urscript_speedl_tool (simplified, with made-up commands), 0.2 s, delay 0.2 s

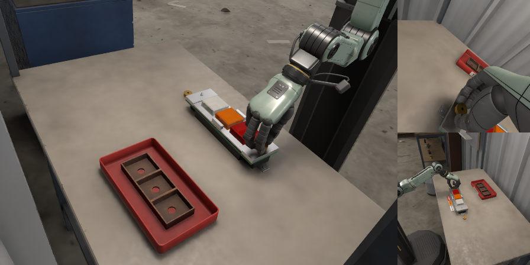R 216 526 589, -1 100 0, -78 -1 -62, 20, tips 18 37 148, 31 76 150, 8 76 149, -14 52 68. Base. Camera 597, 7 65 75, 99 -10 0

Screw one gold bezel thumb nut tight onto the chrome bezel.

speedl(in_tool([0.000, 0.000, 0.000, 0.00, 0.00, 0.00]), a=5)
rq_move(187)
set_thumb([0.000, -0.018, -0.001])
set_index([0.000, 0.021, 0.000])
set_middle([0.000, 0.017, 0.000])
set_ring([0.000, 0.000, 0.000])
set_base([0.000, 0.000, 0.00])
